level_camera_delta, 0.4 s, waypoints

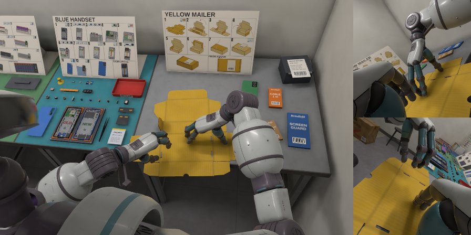R 25 966 608, -3 100 1, -99 -3 12, 119, tips 21 -14 152, 30 130 154, 6 130 154. L -154 920 542, 33 90 30, -67 45 -60, 43, tips 22 -26 153, 30 -90 154, 5 -90 155. Base. Camera 986, -8 79 60, 99 10 0

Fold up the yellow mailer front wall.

R500510500498500497500t500501501i500500500m498500501 L507508467514468491501t500501501i500500501m500500500 B500500500
